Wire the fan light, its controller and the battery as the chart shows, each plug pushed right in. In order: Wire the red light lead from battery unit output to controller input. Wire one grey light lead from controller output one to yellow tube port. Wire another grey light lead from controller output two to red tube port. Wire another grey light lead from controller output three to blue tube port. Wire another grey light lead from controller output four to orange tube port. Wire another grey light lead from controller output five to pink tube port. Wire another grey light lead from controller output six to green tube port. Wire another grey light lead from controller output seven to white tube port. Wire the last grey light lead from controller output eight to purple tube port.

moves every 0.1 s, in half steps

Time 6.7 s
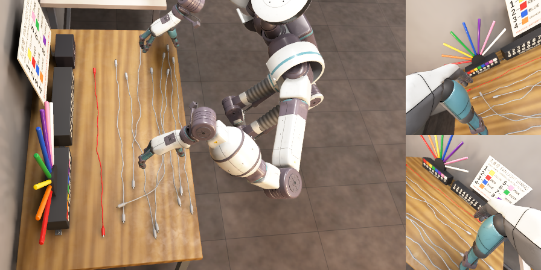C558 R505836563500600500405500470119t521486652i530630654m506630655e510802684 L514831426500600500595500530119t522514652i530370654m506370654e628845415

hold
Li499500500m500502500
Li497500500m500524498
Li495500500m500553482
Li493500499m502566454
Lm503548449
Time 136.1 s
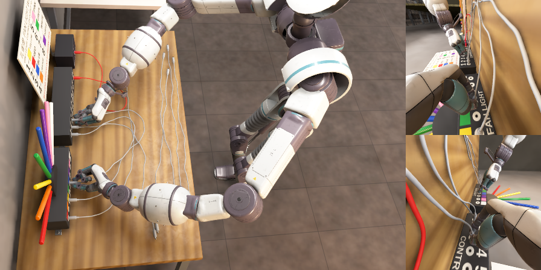C558 R424889495415551483513488402000t517546653i527570656m509556579e525819616 L434889421414550493515512402000t519453653i524428655m509444578e581814380

R484502498
L484504496
L484504496
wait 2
R492502501 L492504499
R498502502 L500502500
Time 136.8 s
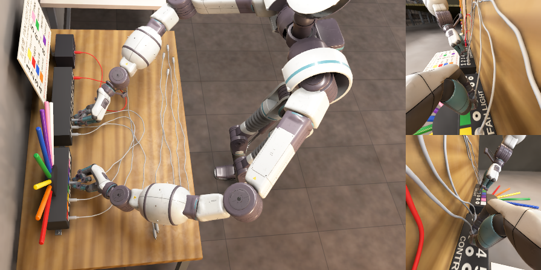C558 R424889495415551483513488402000t519545653i525570656m509556579e525819616 L434889421414550493515512402000t519454653i524428655m509444578e581814380

R502502500 L504502501
R504502503 L506502501
R504502503 Lt505477492i504523491
Rt508524491i503477491 Lt506475491i505525490
Rt509526490i504475490
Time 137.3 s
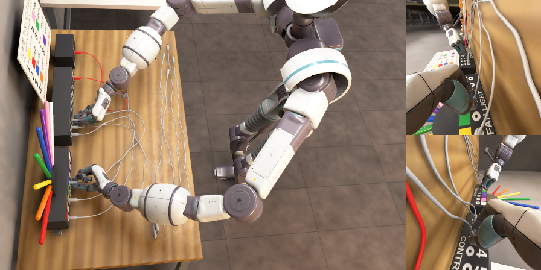C558 R424889495415550483513488402000t518545653i524571656m509556579e525819617 L434889421414550493515512402000t519453653i526428656m509444578e582814379

hold
Li498526489
Rt509527490
hold
Lt511480493i503522491
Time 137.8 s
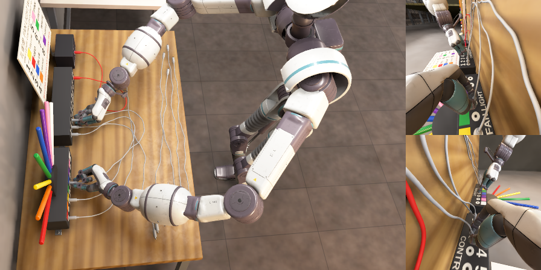C558 R424889495415550483513488402000t519546653i527571656m509556579e525819617 L434890421414550493515512402000t515452652i524428656m509444578e582814379

Rt509528489i502472488 Lt512475490i505527489
R500500500i502471487 L496500499t512474489i505528488
R494502499t510529488 L492500497t511475491i504525490
R492500499t510526490i504475490 L488500496t511478492i504522491
R490500501t510522492i503478492 L484500496t511475491i505525490
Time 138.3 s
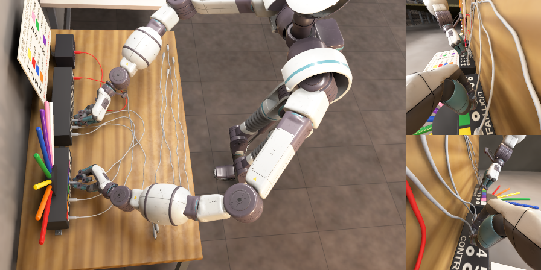C558 R424889495415550483513488402000t519546653i526571656m509556579e525819616 L434890421414550493515512402000t517453652i524428655m509444578e582814380

R488504498t508525490i499475489 L482502496t510472489i505528488
R490508497t507527489i496470486 L482504496
R486504496t509528489i502470487 L482508498i500529487
R484502498i505473489 Lt507473489
R484502500 L480506495t505473489
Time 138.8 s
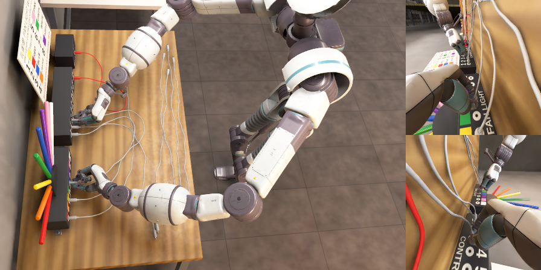C558 R424889495415551483513488402000t519545653i524571656m509556579e525819616 L434889421414550493515512402000t520453653i527428656m509444578e581814380

hold
hold
hold
Rt509532487i505470487 Lt506471488i504531486
Ri505469486 L478504495t506470488
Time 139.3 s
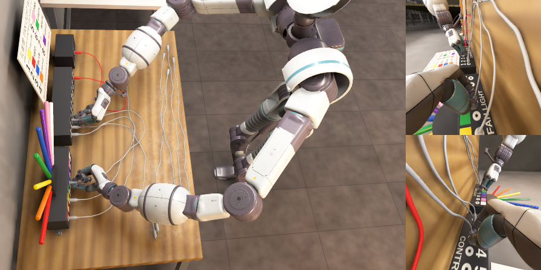C558 R424889495416551482513488402000t520545653i525571656m509556579e525819616 L434889421414551493515512402000t519453653i526428655m509444578e581814380

L476504495i504532486
hold
L474504495
hold
hold
Rt509536484i506466484 L474508495t506467485i504535483
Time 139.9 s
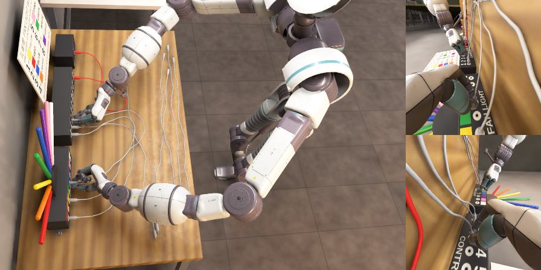C558 R424889495416551482513488402000t520545653i525571656m509556579e525819616 L433889421414551493515512402000t519453653i526429656m509444578e580814380

Li505535483
L473508494t507466485
L471506494t507466485
hold
hold
L471506494
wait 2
R490504501t505519494i503482494 L482504498t503482494i503519493
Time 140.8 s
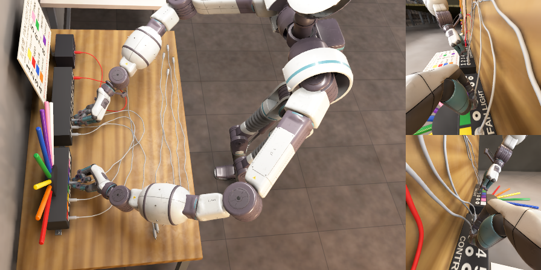C558 R424889495416551482513488402000t520545653i524570656m509556579e525819616 L433889421414551493515512402000t518453653i524429655m509444578e580814381

R494504501t500499500i500499500 L494502499t500501500i500501500
R496504501i500501500 L496502499i500499500
R498502502
R494496499500504500500t500499500i500500499 L486496498500496500500t501499500i500499500
R490486497500510500500 L478488497500488500500t501500500
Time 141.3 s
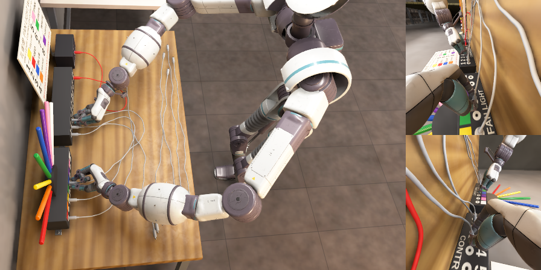C558 R423888495415551484511488401001t520543653i524573656m509556579e525818616 L432889421414551491517512402000t519456653i524426656m509444578e581814380

R499470496500520500500t500495500i499504499m500500501 L490472501500478500500t501504499i500496499m500500501
R514460500500526500500t501495500i499506500m500500502 L508458503500470502500t500506500i499495499m500500502
R531452510500530500500t501497500i499504500m500499509e482448512 L531446498500464502500t501505500i498493499m500501508
R546452522500532500500t501499500i500501500m500499506e489456519 L555450495500462500500t502502501i499496500m500501506
R552454535502534500500m500499509 L568452487500462500500i500501500m500501509
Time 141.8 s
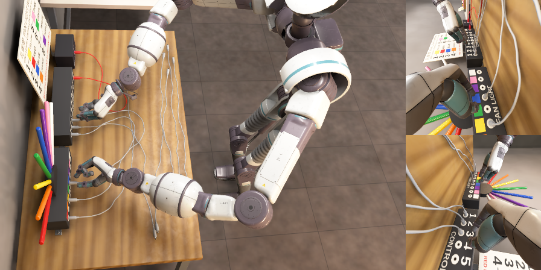C558 R430877499414550506486488402007t521539653i523578655m509554586e521807618 L440878420421551466546512412008t520461653i523421654m509446585e591814374

R551460543502534500500t501500500m500500507 L571460481498462502500m500500506
R548474553500532500500 L572474475498462502500m500500506e563516480
R543480556500532500500 L570478471500462502500
R541482560502534500500m500500501e511504524 L569480469500462502500m500500502
R540484562502534500500e512504520 L571486467500462500500
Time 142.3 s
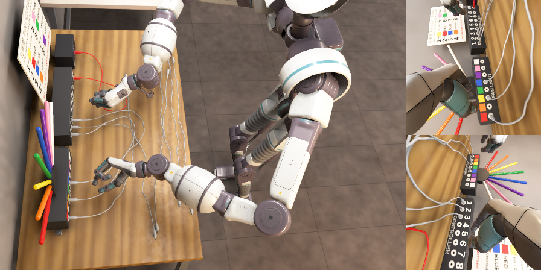C558 R442871515420551531457488410006t521539653i524577655m509554592e524806626 L460871411437550441573512433006t521461653i524423655m509446592e607816369

R538490563500534500500e514510518 L571490465498462500500
R536494565500534500500e514514516 L571494463498462500500
R536500565502534500500e512516514 L570500461498462500500
R534502565502534502500e513518512 L568504460498462500500
R534504567502534502500e513518510 L566506460498460500500
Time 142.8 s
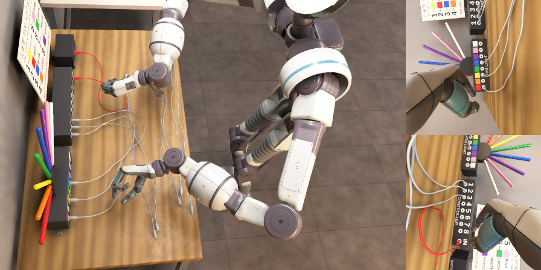C558 R452870533433551554433488427006t521539653i524577655m509554593e527809632 L480870400461550423591512461006t521461653i524423655m509446592e616817367

R534508567502534500500e513518510 L566508458498460502500
R532512567500534500500e513520508 L568514459500462500500
R530514566500534500500e513522506 L568516459500462500500
R530518566502534500500e515522506 L564518458498460500500
R530522564502534500500e514522504 L562524460498460500500
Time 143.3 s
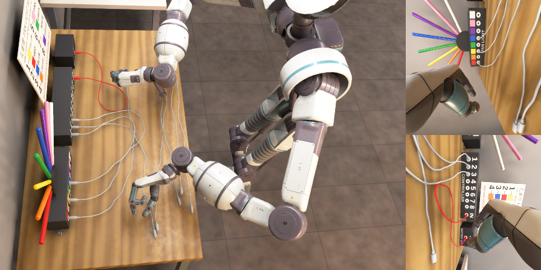C558 R462874552452551571414488450006t521539653i524577655m509554593e532814635 L500873388489550414599513495006t521461653i524423655m509446592e620819367

R526522562502532500500 L558524461498462500500
R525524556502530500500 L553526465498466498500
R518520545502526500500 L542522471498472498500
R512516532500520500500 L531518478498478500500
R508510517500512500500 L516512488500486500500
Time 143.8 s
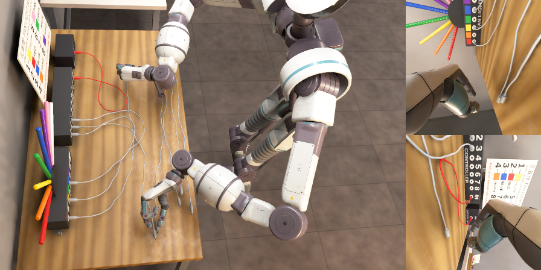C558 R468879565469551580405489471006t521539653i524577655m509554593e535819636 L513878381511550414597513520006t521461653i524423655m509446592e622823368

R505506509 L507508495
hold
hold
hold
hold
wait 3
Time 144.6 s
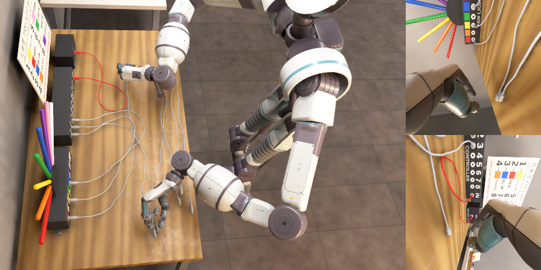C558 R468879565470551581405489472006t521539653i524577655m509554593e536820636 L513879380513550414597512521006t521461653i524423655m509446592e622823369

R498510498500502502500t500499500i500501500 L501508494t501502500i500498501
R498524498500504502500 L502518486
R498540498500506500500e497516479 L503534480i500499500
R496548497500506500500t500499500 L503544478
R499554496502506500500 L503552480
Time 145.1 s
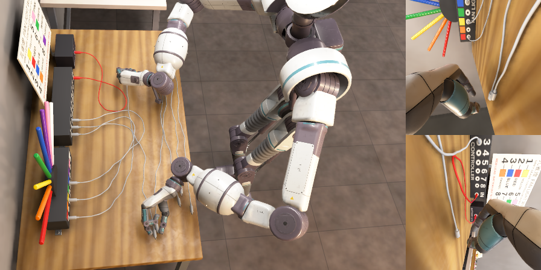C558 R468888565473550582404488476008t521538653i524578655m509554593e535823633 L514887376513550414597512522009t522463653i524422655m509446592e623824369

R500556498500506500500 L502552486
R498546500 L501546494e495514509
R500538500500500500500 L500536498500500502500e493512507
R500524500 L500522502
R500512500 L501514504500500500500
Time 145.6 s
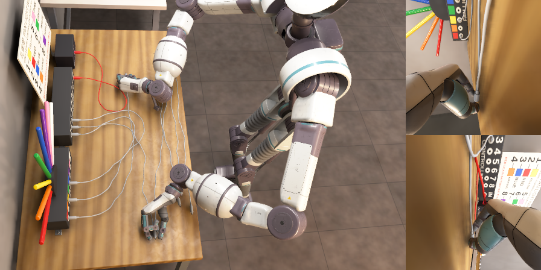C558 R468898564475550583403488478008t518538653i524578655m509554593e536830628 L514896375513549414597513522008t520462653i524422655m509446592e623828371

R500506502 L497506510t501500500
Rt505499501 L495506520
Rt506499501 L493504525
Rt507499501 L493502525t504501500
Rt508498501 L493500523t505501500
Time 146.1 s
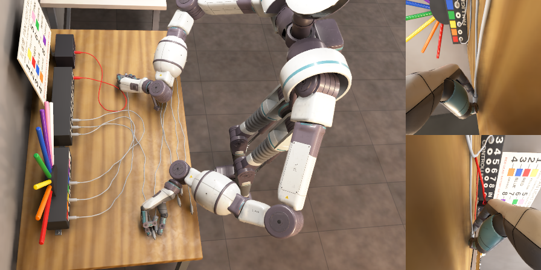C558 R468898564475550583403488478007t517538653i523579655m509554593e536830628 L513897380513549414597513522008t518462653i524422655m509446592e621831373

Ri500500499 L493500521t506501500
Rt510498500 L494502515
L497502508t507500501
Rt511498501i500501500 L503502496
Rt508500501 L506504489t508500501
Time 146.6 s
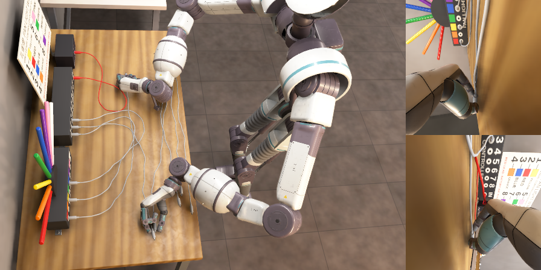C558 R468898565475550583403488478008t518538652i523579654m509554593e536830628 L513897382513549414597513522007t519461653i524421655m509446592e620833374

Rt505509498i501492498m500500498 L504508486t508501501
Rt505518495i502483495m500499496 L502512488
Rt505520494i503481494 Lt508503501
Rt504512496i503486495m500500496 Lt509503501
Rt502504499i501492498m500500496 Lt510503501
